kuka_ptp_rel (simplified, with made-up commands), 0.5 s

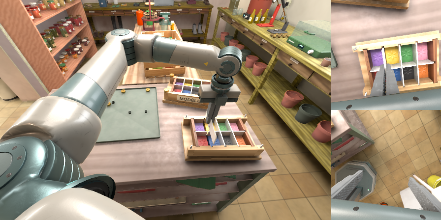R joints 101 74 -88 130 -80 97 -123, 432 -380 1031, 0 0 -100, 0 -100 0, 128. L joints 93 33 -91 110 -88 89 112, 559 119 965, 0 0 -100, 57 -82 0, 3. Torso joints 697. Base. Head 34 45. Camera 123 45 1425, 58 40 -71, 56 -83 0

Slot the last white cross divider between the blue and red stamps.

L: PTP_REL {A1 -1.12, A2 0.11, A3 -0.57, A4 0.37, A5 -1.30, A6 -0.78, A7 0.27}
L: GRIP(0.0)
